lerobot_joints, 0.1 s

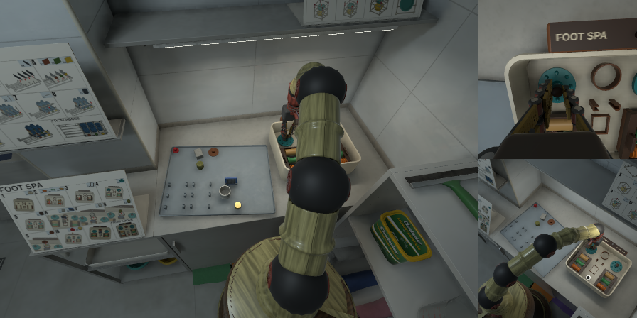R joints 42 39 26 65 0 50 -18, 557 -472 899, 0 1 -100, -41 -91 0, 20. Torso joints 255. Base. Camera 40 146 1738, 50 -32 -81, -54 -84 0
{"j1.pos": 42.1, "j2.pos": 39.0, "j3.pos": 26.4, "j4.pos": 64.9, "j5.pos": 0.3, "j6.pos": 49.7, "j7.pos": -18.1, "grip.pos": 15, "t1.pos": 254.9, "forward.pos": 0.0, "left.pos": 0.0, "turn_left.pos": 0.0}

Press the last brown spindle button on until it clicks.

{"j1.pos": 42.1, "j2.pos": 38.7, "j3.pos": 26.5, "j4.pos": 65.2, "j5.pos": 0.4, "j6.pos": 49.3, "j7.pos": -18.7, "grip.pos": 23, "t1.pos": 255.0, "forward.pos": 0.0, "left.pos": 0.0, "turn_left.pos": 0.0}
